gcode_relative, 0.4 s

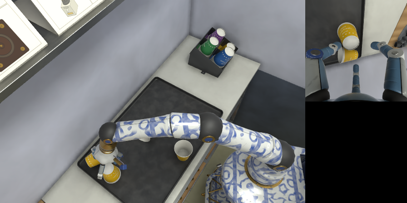R 728 102 140, 28 15 -95, 82 48 32, 82, tips 0 -49 147, 42 24 147, -42 24 147. Base. Camera 399 397 1111, 15 -54 -83, -98 -16 -7

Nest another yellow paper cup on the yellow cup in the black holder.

G91 G1 X-5.3 Y0.3 Z-36.7 A0.0 B-0.4 C0.0 S77.9
M100 (thumb) 0.0 3.2 0.0
M100 (index) -3.2 -1.1 0.0
M100 (middle) 3.3 -1.1 0.0
